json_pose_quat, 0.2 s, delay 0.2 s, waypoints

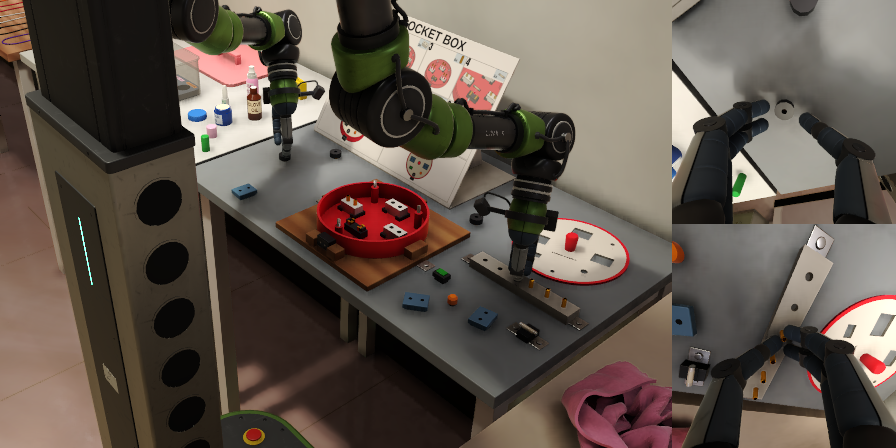R 435 -278 38, 14 8 -99, 85 51 16, 0, tips 0 -10 146, 12 8 147, -12 6 147. L 393 324 39, 3 6 -100, -49 -87 -7, 33, tips 0 26 146, 12 -24 147, -12 -24 147. Base. Camera -493 -922 836, 53 65 -55, 77 -63 1
{"right": {"position": [0.435, -0.278, 0.038], "rotation": [0.040, 0.492, 0.867, 0.069], "gripper": 0.000, "thumb": [0.000, -0.010, 0.146], "index": [0.012, 0.008, 0.147], "middle": [-0.012, 0.006, 0.147]}, "left": {"position": [0.393, 0.324, 0.039], "rotation": [0.032, -0.967, 0.252, -0.007], "gripper": 0.033, "thumb": [0.000, 0.026, 0.146], "index": [0.012, -0.024, 0.147], "middle": [-0.012, -0.024, 0.147]}, "base": [0.000, 0.000, 0.000]}

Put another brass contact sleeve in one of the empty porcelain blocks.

{"right": {"position": [0.435, -0.279, 0.042], "rotation": [0.042, 0.496, 0.865, 0.068], "thumb": [0.000, -0.004, 0.143], "index": [0.012, 0.002, 0.145], "middle": [-0.012, 0.005, 0.145]}, "left": {"thumb": [0.000, 0.026, 0.145]}}
